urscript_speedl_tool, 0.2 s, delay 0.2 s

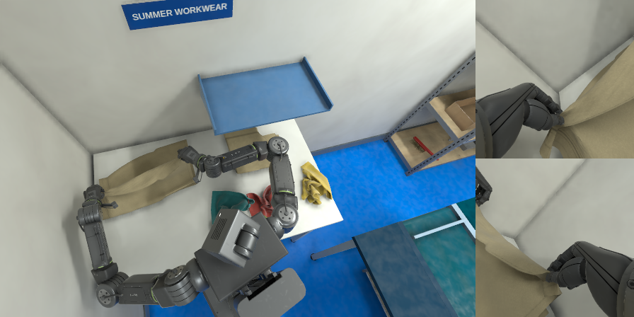R -202 1014 531, -44 85 30, -69 -53 48, 0, tips 14 35 105, 18 47 107, 5 47 106, -11 39 102, -23 39 92. L -546 1077 375, -12 96 25, 42 28 -86, 0, tips 13 -33 105, 18 -45 106, 4 -44 106, -11 -39 103, -24 -40 92. Base. Camera 1214, 5 88 47, 100 -6 0

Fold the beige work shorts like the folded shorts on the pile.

speedl(in_tool([-0.006, 0.003, 0.011, 0.03, -0.01, 0.02]), a=5) # right
rq_move(255) # right
set_thumb([0.000, 0.000, 0.000]) # right
set_index([0.000, 0.000, 0.000]) # right
set_middle([0.000, 0.000, 0.000]) # right
set_ring([0.000, 0.000, 0.000]) # right
set_little([0.000, 0.000, 0.000]) # right
speedl(in_tool([-0.002, -0.003, 0.005, -0.02, 0.00, 0.02]), a=5) # left
rq_move(255) # left
set_thumb([0.000, 0.000, 0.000]) # left
set_index([0.000, 0.000, 0.000]) # left
set_middle([0.000, 0.000, 0.000]) # left
set_ring([0.000, 0.000, 0.000]) # left
set_little([0.000, 0.000, 0.000]) # left
set_base([0.000, 0.000, 0.00])
